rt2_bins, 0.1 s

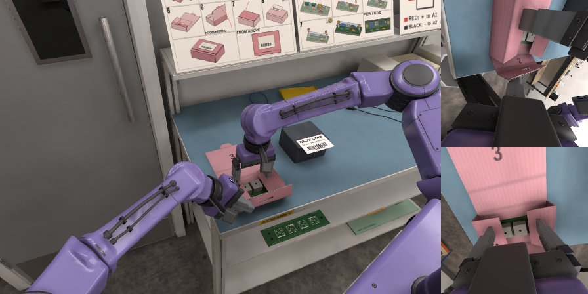R 486 -111 46, 2 1 -100, -29 -96 -2, 90. L 402 -19 71, -26 -68 -69, -11 -69 72, 0. Base. Camera 126 273 646, 59 -44 -68, -60 -80 0

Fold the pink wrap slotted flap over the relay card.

0 128 128 128 128 128 128 10 132 126 126 128 128 128 253 128 128 128
